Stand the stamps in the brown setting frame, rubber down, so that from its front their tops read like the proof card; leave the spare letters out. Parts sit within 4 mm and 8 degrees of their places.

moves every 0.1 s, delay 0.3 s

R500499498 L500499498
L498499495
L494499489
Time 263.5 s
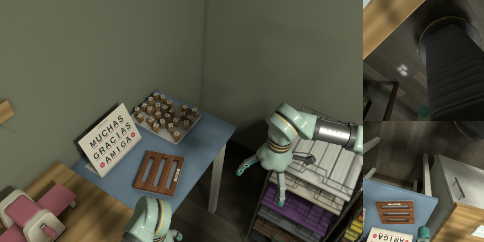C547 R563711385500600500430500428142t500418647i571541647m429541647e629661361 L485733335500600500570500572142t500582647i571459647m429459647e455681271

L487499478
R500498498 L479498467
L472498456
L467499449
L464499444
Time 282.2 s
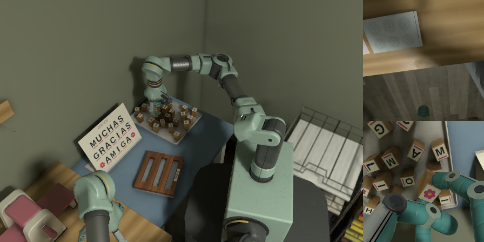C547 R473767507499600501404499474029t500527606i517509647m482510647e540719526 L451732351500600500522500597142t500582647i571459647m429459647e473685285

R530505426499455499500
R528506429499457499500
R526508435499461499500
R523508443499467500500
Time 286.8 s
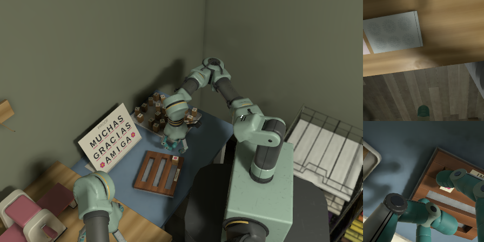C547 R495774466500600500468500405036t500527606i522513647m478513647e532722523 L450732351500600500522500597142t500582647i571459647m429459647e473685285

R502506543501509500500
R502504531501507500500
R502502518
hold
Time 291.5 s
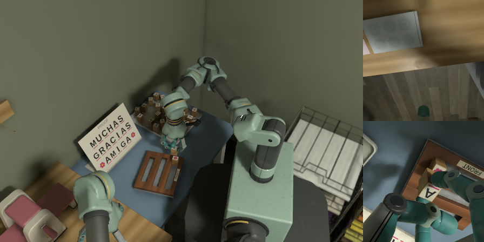C547 R493768458500600501472501404028t500527606i518508647m483509647e525719519 L450732351500600500522500597142t500582647i571459647m429459647e473685285

hold
hold
hold
hold
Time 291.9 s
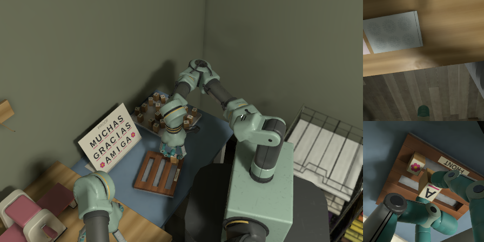C547 R493769451500600500476500403028t500527606i518508647m483509647e518719516 L450732351500600500522500597142t500582647i571459647m429459647e473685285

hold
hold
R501499501
hold
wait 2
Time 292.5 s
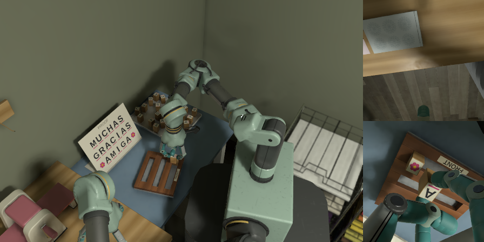C547 R493769451500600500476500403028t500527606i518508647m483509647e518719516 L450732351500600500522500597142t500582647i571459647m429459647e473685285

R501501500
R501503500500501500500
R501508500
R501513500
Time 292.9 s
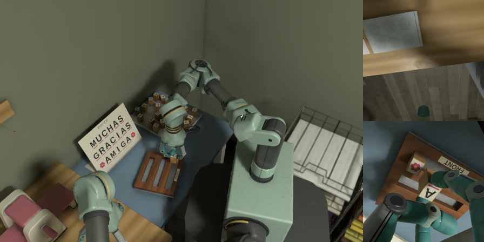C547 R493769451500600500476500403028t500527606i518508647m483509647e518720516 L450732351500600500522500597142t500582647i571459647m429459647e473685285

R502518500
R502521500
R502519501
R501516501
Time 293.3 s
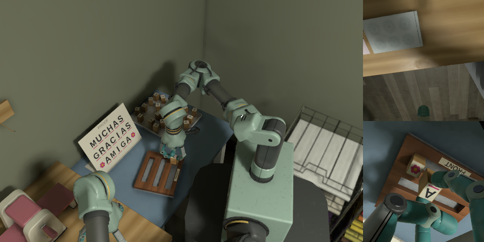C547 R493772451500600500476500403028t500527606i518508647m483509647e518721516 L450732351500600500522500597142t500582647i571459647m429459647e473685285

R501512501
R501508501
hold
hold
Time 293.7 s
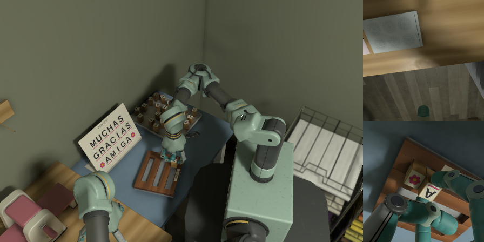C547 R493778451500600500476500403028t500527606i518508647m483509647e519725516 L450732351500600500522500597142t500582647i571459647m429459647e473685285

R501500500
hold
hold
hold
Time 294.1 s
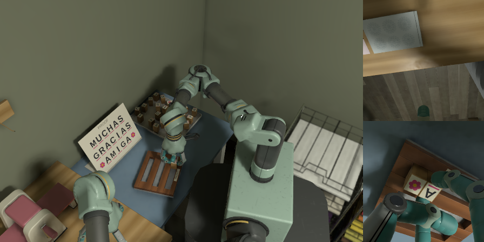C547 R493781452500600500476500403028t500527606i518508647m483509647e519727517 L450732351500600500522500597142t500582647i571459647m429459647e473685285

Ri506503500m495503500
Ri509505500m492505500
Ri511506500m490506500
Ri505503500m494503500
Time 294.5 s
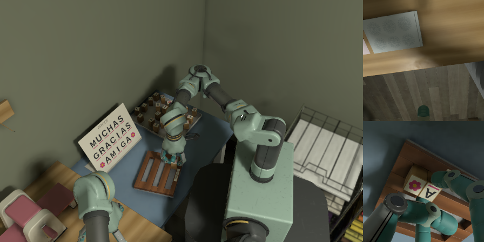C547 R493781452500600500476500403028t500527606i518508647m483509647e519727517 L450732351500600500522500597142t500582647i571459647m429459647e473685285

Ri498500500m501500500
Ri495499500
Rm504499500
Ri497499499
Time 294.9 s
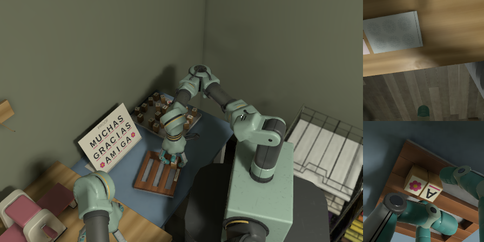C547 R493781452500600500476500403042t500527606i527514647m474514647e519727517 L450732351500600500522500597142t500582647i571459647m429459647e473685285

hold
hold
R501493500
R501487500500501500500
R500481505500503500500
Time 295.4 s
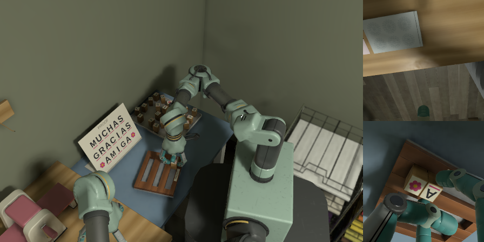C547 R493781452500600500476500403036t500527606i522512646m478513647e519727517 L450732351500600500522500597142t500582647i571459647m429459647e473685285

R498478513500506500500
R495481527500512500500
R492487541500518500500
R489493556500524500500
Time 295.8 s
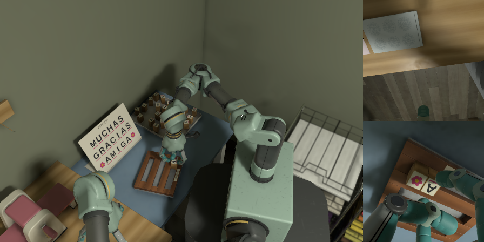C547 R493777453500600500474500403035t500527606i522512646m478513647e519725517 L450732351500600500522500597142t500582647i571459647m429459647e473685285

R486496565500528500500
R485498571501531500500
R484498574501533500500
R484499575501533500500
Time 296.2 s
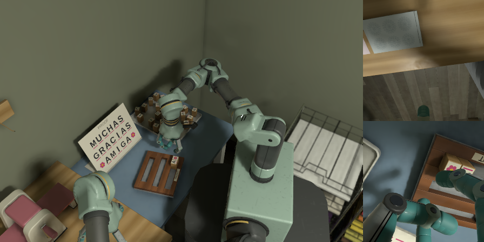C547 R490773466500600500455500411035t500527606i522512646m478513647e529722522 L450732351500600500522500597142t500582647i571459647m429459647e473685285

R483499575501533500500
R483500574501533500500
R483501574501533501500
R484503571501533501500
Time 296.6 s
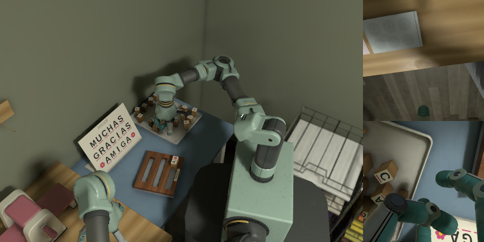C547 R484773490501600499426500433035t500527606i522512646m478513647e543723526 L451732351500600500522500597142t500582647i571459647m429459647e473685285

R484505568501531501500
R485506561501528500500
R486506553501524500500
R489505540501519500500
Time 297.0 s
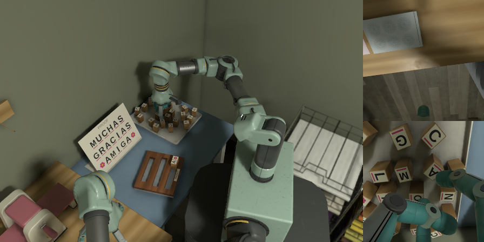C547 R479774515500600499406500465035t500527606i522512646m478513647e547723527 L450732351500600500522500597142t500582647i571459647m429459647e473685285

R493504528501513501500
R496501515501507501500
hold
hold
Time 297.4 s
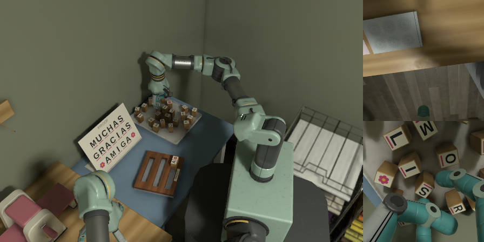C547 R474776532501600499400501491035t500527606i522512646m478513647e544724527 L450732351500600500522500597142t500582647i571459647m429459647e473685285

hold
hold
R501499499
hold
R503504499500501500500
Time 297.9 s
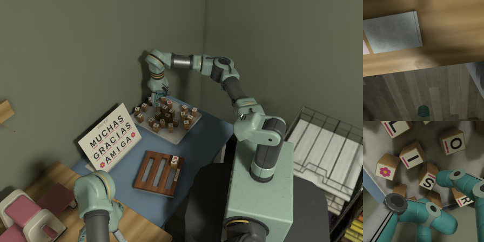C547 R473777535500600500400500495035t500527606i522512646m478513647e543724527 L451732351500600500522500597142t500582647i571459647m429459647e473685285

R504508499
R504511499
R502512499
R501511499
R500508499
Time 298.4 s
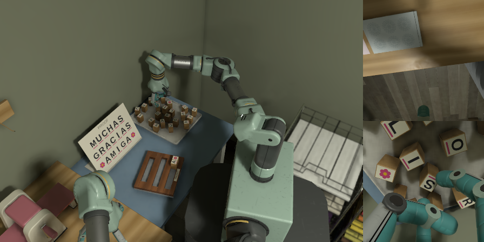C547 R474778535500600500400500496035t500527606i522512646m478513647e544725527 L451732351500600500522500597142t500582647i571459647m429459647e473685285

hold
R501501499e497497500
Re497496500
hold
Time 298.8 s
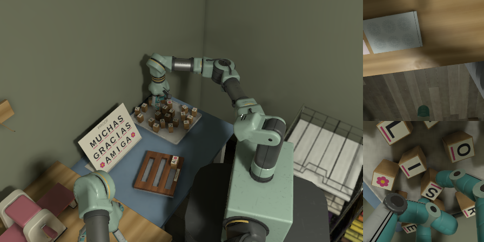C547 R474782535500600500400500496035t500527606i522512646m478513647e544727527 L451732351500600500522500597142t500582647i571459647m429459647e473685285

hold
hold
hold
Ri495498500m505497499
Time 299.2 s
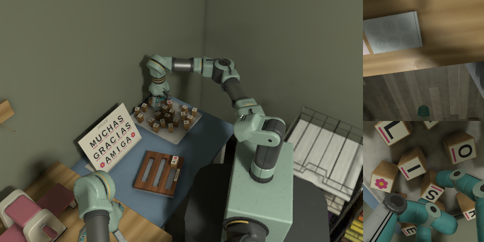C547 R474783535500600500400500496035t500527606i522512646m478513647e545726527 L451732351500600500522500597142t500582647i571459647m429459647e474685285

hold
hold
Ri496498500m504498500
Ri495497500m505498500
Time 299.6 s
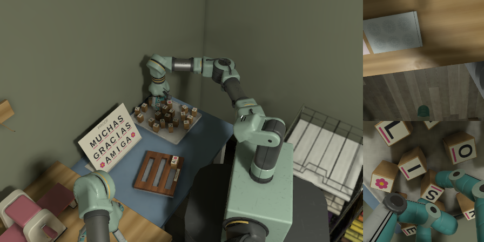C547 R474783535500600500400500496033t500527606i520511646m480512647e545726527 L451732351500600500522500597142t500582647i571459647m429459647e474685285

Ri493496499m508497499
Ri492497498m509497498
Ri491498497m510498497
Ri490499495m511499495
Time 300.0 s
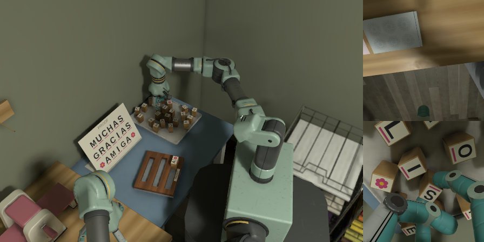C547 R474783535500600500400500496030t500527606i518509648m482510648e545726527 L451732351500600500522500597142t500582647i571459647m429459647e474685285

hold
hold
hold
hold
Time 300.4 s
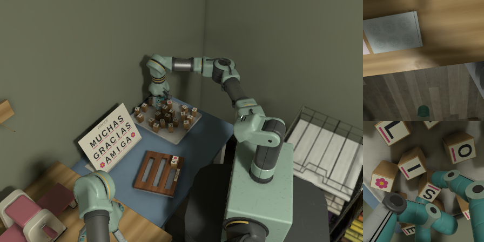C547 R474783535500600500400500496028t500527606i518508647m483508647e545726527 L451732351500600500522500597142t500582647i571459647m429459647e474685285

hold
hold
R501497498
hold
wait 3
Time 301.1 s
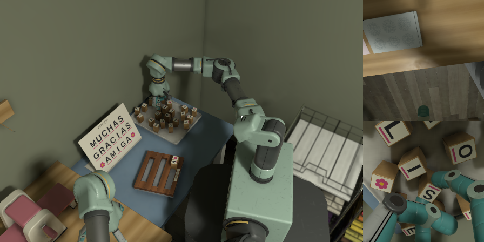C547 R474783535500600500400500496028t500527606i518508647m483508647e545726527 L451732351500600500522500597142t500582647i571459647m429459647e474685285

R501492498
R501484498
R501472498
R501464498500499500500
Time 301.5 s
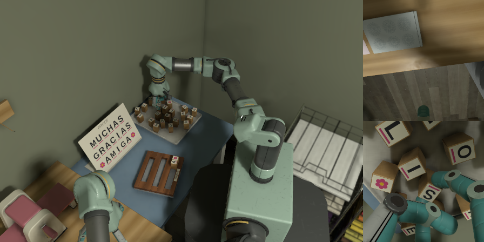C547 R474783535500600500400500496028t500527606i518508647m483508647e545726527 L451732351500600500522500597142t500582647i571459647m429459647e474685285

R501461493500497500500
R502464484500493500500
R504473469501485500500
R507483455501478500500
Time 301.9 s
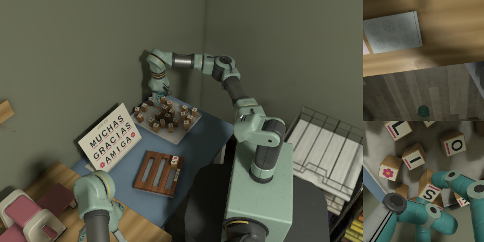C547 R474775534500600500400500495028t500527606i518508647m483509647e545723527 L451732351500600500522500597142t500582647i571459647m429459647e474685285

R509492440500471500500
R510496430500466499500
R510498424500463499500
R510499421500461499500
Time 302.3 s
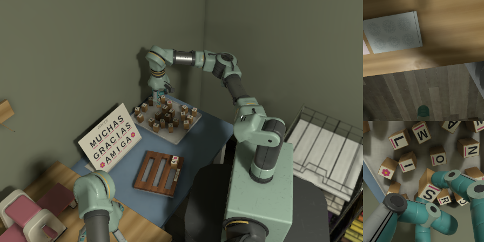C547 R475767524500600501402500478028t500527606i518508647m483509647e545719527 L451732351500600500522500597142t500582647i571459647m429459647e474685285

R510500420499461500500
R509501420499461500500
R509502422499462500500
R508503425499463499500
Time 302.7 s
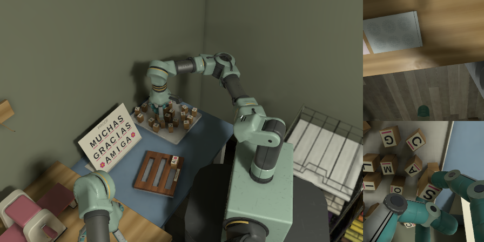C547 R478766500500600501420501441028t500527606i518508647m483509647e543719526 L451732351500600500522500597142t500582647i571459647m429459647e474685285

R508505432499467499500
R507505441499471499500
R506504455499478500500
R504502468499484500500
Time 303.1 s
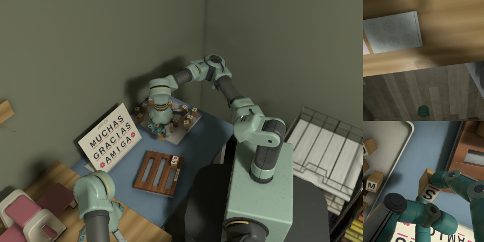C547 R480767475500600501452501412028t500527606i518508647m483509647e533719523 L450732351500600500522500597142t500582647i571459647m429459647e474685285

R503501481
R502500491500496500500
hold
hold
